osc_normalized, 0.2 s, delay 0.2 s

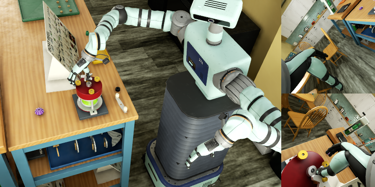R 621 -128 176, -1 0 -100, 98 20 -1, 53, tips 16 5 104, 20 70 105, 5 71 105. L 356 449 248, 0 0 -100, -100 0 0, 81, tips 13 10 103, 18 -89 104, 3 -90 105. Base. Camera 841 876 1188, -32 -61 -73, -92 39 8

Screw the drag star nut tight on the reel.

[0.004, -0.066, -0.001, -0.002, -0.005, 0.060, -0.17, -0.005, 0.009, 0.000, 0.000, 0.000, 0.000, 0.000, 0.000, 0.000, 0.002, 0.001, -0.001, 0.000, 0.000, 0.000, -1.00, 0.000, 0.000, 0.000, 0.000, 0.000, 0.000, 0.000, 0.000, 0.000, 0.000, 0.000, 0.000]
